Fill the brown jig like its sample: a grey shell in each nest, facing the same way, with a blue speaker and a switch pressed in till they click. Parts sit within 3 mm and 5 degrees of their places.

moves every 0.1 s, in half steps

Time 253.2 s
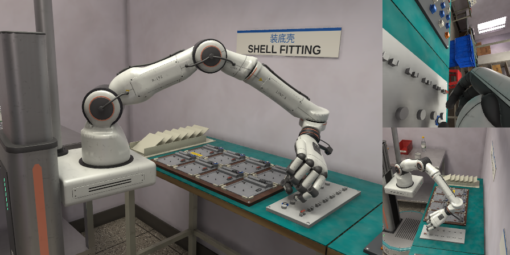C513 R576608488443581485519495402016t524540654i524593657m509562604r486556590l469556581e512503519

R484492500508500465500r500501502l501500503
R484492500509500464500r499501502
R484494500509500464500l500500502
R484494500509502464500
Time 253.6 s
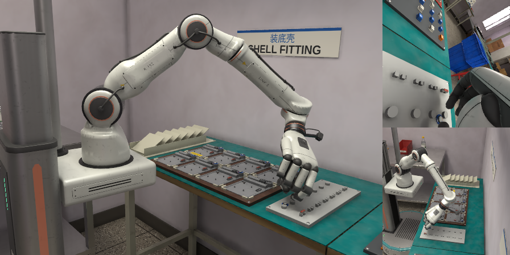C513 R574608488466594491518497402016t524540654i525593657m509562605r486556593l470556584e501487517

R484494500508502465500l500500501
R486494499509500467500
R486496499508500468500
R487496500506500472500
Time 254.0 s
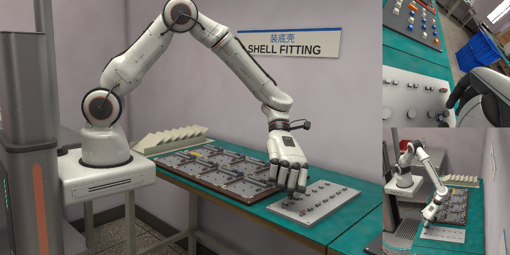C513 R572608488490599498517499401016t524540654i525593657m509562605r486557594l470556585e490476515

R490498500505500481500
R494498499504502489500
hold
hold
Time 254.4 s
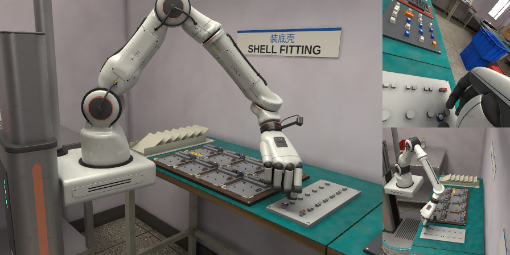C513 R572608489500600500516500401016t524540654i525593657m509562605r486557594l470556585e486472514

hold
R497500500500494500500
R496502498500488500500
R496502495500478500500
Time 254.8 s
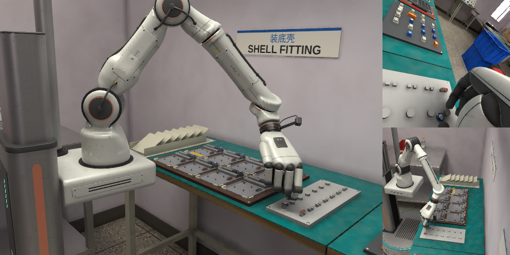C513 R572608488500600500521500402016t524540654i525593657m509562605r486557594l470556585e485472514

R496502495499472498500
R495504494499468498500
R495506494500468500500
R495506494500468500500
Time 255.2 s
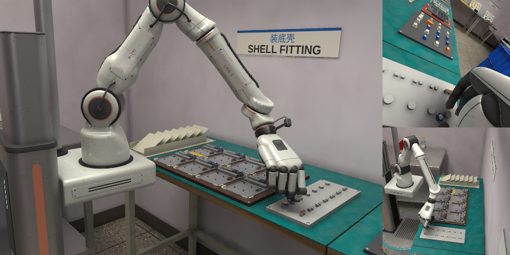C513 R571610487500600500542500409016t524540654i525593657m509562605r486557594l470556585e482470512

R495504494500466500500
R495504494502468499500
R495504494500472497500
R496502495499478498500
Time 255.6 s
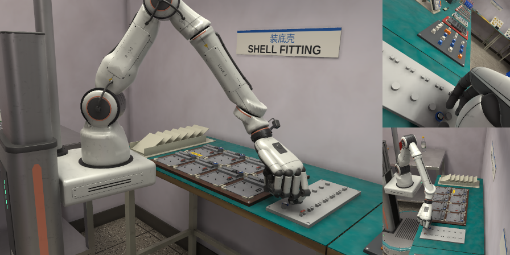C513 R570611486500600500563500422016t524540654i525593657m509562605r486557594l470556585e479468510

R496502498500486500500
hold
hold
hold
